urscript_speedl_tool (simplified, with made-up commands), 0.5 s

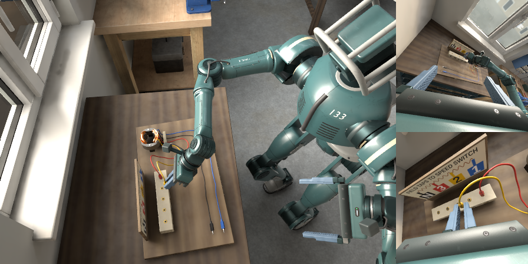R -145 957 397, -59 77 -23, -4 26 96, 10. L 222 701 224, -85 48 22, -1 -43 90, 110. Base. Camera 1062, -4 85 53, 100 5 0

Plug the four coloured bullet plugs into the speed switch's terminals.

right: speedl(in_tool([0.018, 0.020, 0.031, -0.25, -0.10, -0.44]), a=5)
right: rq_move(254)
left: speedl(in_tool([0.000, 0.000, 0.000, 0.00, 0.00, 0.00]), a=5)
left: rq_move(0)
set_base([0.000, 0.000, 0.000])
